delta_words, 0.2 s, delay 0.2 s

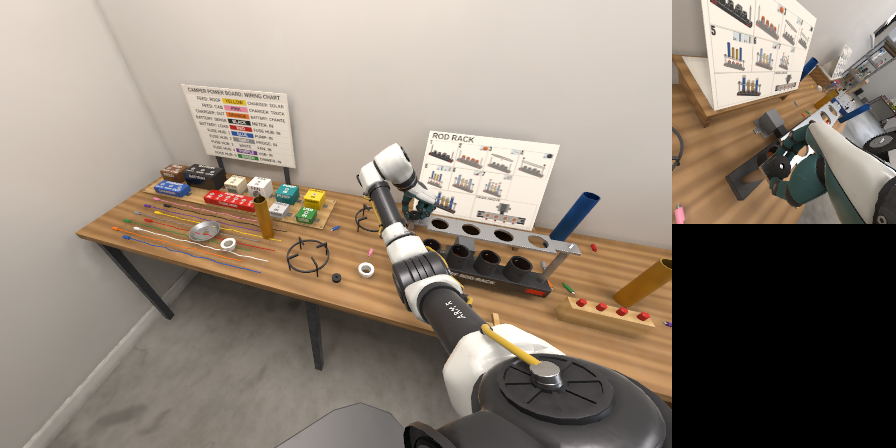R 244 512 610, 0 100 -1, 99 1 14, 30, tips 15 24 124, 24 69 126, 6 69 126, -10 42 56, -22 42 51. Base. Head -28 42. Camera 763, 0 67 74, 100 0 0

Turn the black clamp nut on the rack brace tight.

R right 1 away 1 ccw 49 open 6t500497500i500504500m500503500r500499502l500499502 B500500500
